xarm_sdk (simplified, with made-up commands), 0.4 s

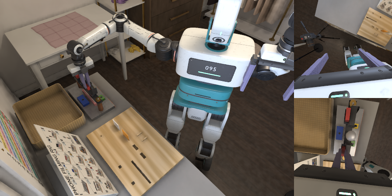R 212 -654 205, 0 0 -100, -84 54 0, 13. L 325 183 536, 0 0 -100, 0 -100 0, 128. Base. Camera 915 -40 1052, -63 -22 -75, -32 95 -1
right.set_servo_cartesian([211.7, -654.1, 205.1, -179.9, -0.1, -122.6])
right.set_gripper_position(87)
left.set_servo_cartesian([324.8, 182.8, 536.0, 179.9, 0.0, 0.1])
left.set_gripper_position(850)
base.move(0.0, 0.0, 0.0)

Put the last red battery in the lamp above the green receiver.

right.set_servo_cartesian([211.7, -654.1, 205.3, -179.8, -0.1, -122.6])
right.set_gripper_position(186)
left.set_servo_cartesian([324.8, 182.9, 536.0, 179.9, 0.0, 0.1])
